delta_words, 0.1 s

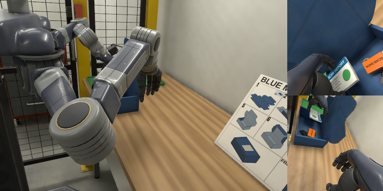R 16 297 682, 0 100 0, 20 0 98, 46, tips 14 17 124, 21 78 125, 4 77 125, -13 77 122, -27 80 109. L -144 356 1011, -9 97 22, -93 0 -38, 66, tips 15 -9 124, 24 -92 125, 6 -88 125, -10 -42 56, -22 -41 51. Base. Camera 1321, 2 40 91, 100 -6 0

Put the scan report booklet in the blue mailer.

R right 0 close 1t500500500i500500500m499500500l500500500 L right 2 down 41 near 4 ccw 1 close 14t501487499i500508500m500507499r500501500l501500500 B500500500
